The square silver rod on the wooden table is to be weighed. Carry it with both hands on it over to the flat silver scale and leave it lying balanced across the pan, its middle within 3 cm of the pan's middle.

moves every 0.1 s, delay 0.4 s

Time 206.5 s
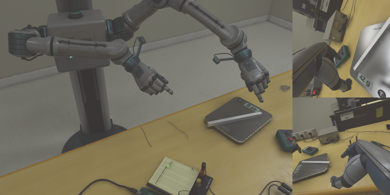C537 R518632439580560506514490401036t515510622i515585623m506536587r491531578l482533570e390599460 L598638440543590497486510599036t515490622i515415622m507464587r492469577l482467568e515573524

hold
hold
hold
hold
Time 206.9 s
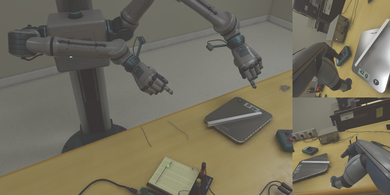C537 R518632439580560506514490401036t515510622i515585623m506536587r491531578l482533570e390599460 L593632447543590497486510599036t515490622i515415622m507464587r492469578l482468570e511567529

hold
hold
hold
hold
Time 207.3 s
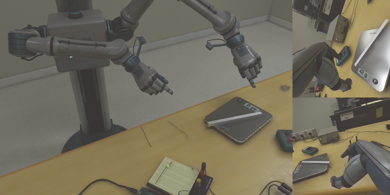C537 R518632439580560506514490401036t515510622i515585623m506536587r491531578l482533570e390599460 L593632447543590497486509599036t515490622i515415622m507464587r492469578l482468570e511567529

hold
hold
hold
hold
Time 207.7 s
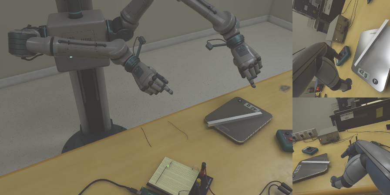C537 R518632439580560506514490401036t515510622i515585623m506536587r491531578l482533570e390599460 L593632447543590497486509599036t515490622i515415622m507464587r492469578l482468570e511567529

hold
hold
hold
hold
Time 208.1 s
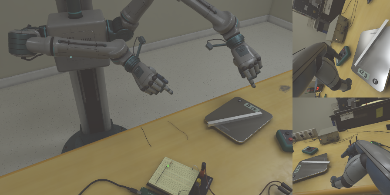C537 R518632439580560506514490401036t515510622i515585623m506536587r491531578l482533570e390599460 L593632447543590497486509599036t515490622i515415622m507464587r492469578l482468570e511567529

done
